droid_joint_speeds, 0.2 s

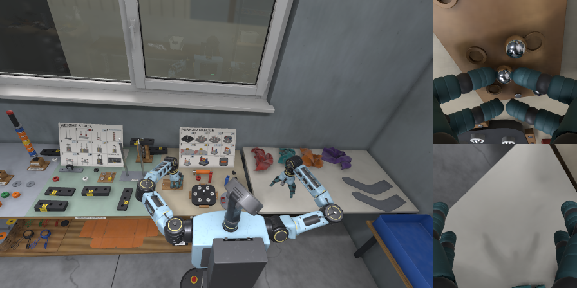R joints -21 99 43 113 -73 106 161, 378 -382 207, -1 0 -100, 65 76 -1, 112, tips 19 -66 131, 19 66 131, -19 66 131, -19 -66 131. L joints 92 43 -107 69 -69 74 6, 557 249 4, -7 -24 -97, 96 -26 0, 14, tips 19 14 109, 19 -16 109, -19 -9 109, -19 9 109. Torso joints 539. Base. Camera -457 186 1236, 76 -12 -64, -7 -99 10

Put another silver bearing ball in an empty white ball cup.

[0.00, 0.00, 0.00, 0.00, 0.00, 0.00, 0.00, 0.00, 0.000, 0.000, 0.000, 0.000, 0.000, 0.000, 0.000, 0.000, 0.000, 0.000, 0.000, 0.000, 0.00, 0.00, 0.00, 0.00, 0.00, 0.00, 0.00, 0.87, 0.000, 0.000, 0.000, 0.000, 0.000, 0.000, 0.000, 0.015, 0.000, 0.000, -0.014, 0.000, 0.000, 0.000, 0.000, 0.00]
